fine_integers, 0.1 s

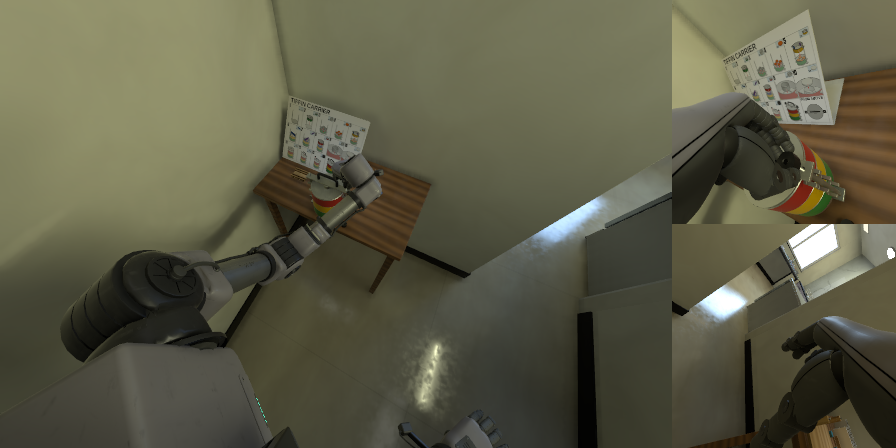R 362 -267 156, 25 -40 -88, 96 2 27, 96, tips 15 -12 123, 26 105 124, 5 106 125, -16 106 122, -40 102 103. L 547 486 229, 2 4 -100, -34 -94 -5, 17, tips 15 -30 124, 22 -62 125, 5 -63 125, -12 -43 56, -28 -40 51. Base. Head 55 60. Camera 198 55 883, 28 41 -87, 82 -57 0
36189,-26683,15571,19134,18369,-1340,9600,1503,-1207,12306,2592,10543,12443,500,10634,12532,-1610,10619,12174,-3972,10202,10319,54747,48576,22931,-30491,5353,-183,1744,1523,-3014,12425,2181,-6217,12510,500,-6298,12510,-1178,-4300,5589,-2774,-4014,5077,0,0,0,9667,10492

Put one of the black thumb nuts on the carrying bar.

36179,-26693,15573,19134,18366,-1350,9600,1499,-1201,12307,2591,10539,12445,500,10631,12533,-1610,10615,12175,-3972,10200,10320,54821,49065,22540,-30449,5400,-198,245,1580,-4144,12120,2184,-5749,12386,500,-5620,12309,-1170,-4309,5591,-2739,-3967,5098,9,2,0,9665,10492
